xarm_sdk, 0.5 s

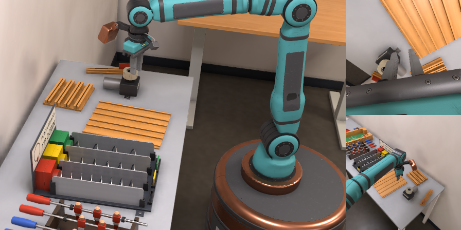R 610 264 972, 0 0 -100, 26 97 0, 24. Base. Camera 51 1907 2013, 20 -79 -58, -95 -30 9
arm.set_servo_cartesian([610.1, 264.1, 971.7, 179.8, -0.2, 165.2])
arm.set_gripper_position(184)
base.move(0.0, 0.0, 0.0)

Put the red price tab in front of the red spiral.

arm.set_servo_cartesian([679.7, 140.9, 965.4, 179.9, 0.1, 186.1])
base.move(0.1, 0.0, 0.0)
